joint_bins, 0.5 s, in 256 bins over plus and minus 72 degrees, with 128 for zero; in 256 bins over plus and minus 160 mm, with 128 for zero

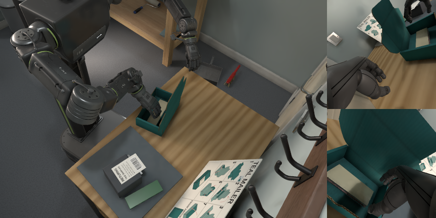R joints 91 18 -122 119 35 -73 114, 432 -5 925, 1 1 -100, 99 10 1, 59, tips 13 4 105, 18 75 105, 4 75 105, -11 76 102, -23 76 91. L joints 13 77 -32 112 84 -35 -18, 461 305 950, 11 -9 -99, -76 64 -14, 18, tips 13 -24 105, 17 -54 105, 4 -54 105, -10 -55 102, -23 -57 92. Torso joints 796. Base. Camera 759 -546 1868, -25 51 -83, 85 52 7

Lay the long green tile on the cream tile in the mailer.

138 155 121 130 131 138 121 185 128 124 128 128 130 128 128 130 128 128 128 128 128 128 128 128 128 128 128 129 128 127 55 128 128 128 128 128 128 128 128 128 128 128 128 128 128 128 128 128 128 128
